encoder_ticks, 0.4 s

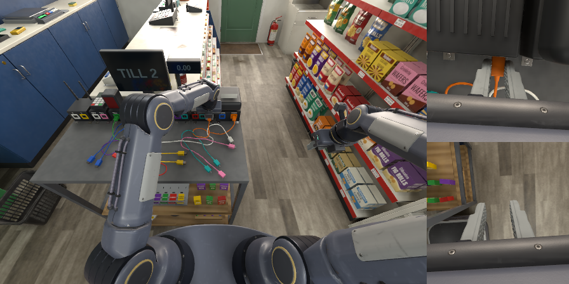R joints -3 2 -26 110 -13 43 -19, 412 -383 1012, 34 0 -94, 1 -100 0, 31. L joints -24 60 -7 59 -25 52 31, 662 19 928, 34 0 -94, 0 -100 -1, 17. Torso joints 499. Base. Head 0 52. Camera 42 -1 1506, 62 0 -78, 0 -100 0
2011,2068,1754,3300,1902,2534,1831,31,1776,2733,1973,2715,1763,2641,2406,17,499,0,0,2048,2047,2636

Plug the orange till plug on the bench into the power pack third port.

2011,2069,1754,3299,1903,2535,1831,31,1778,2730,1971,2720,1759,2618,2409,0,498,0,0,2048,2046,2634
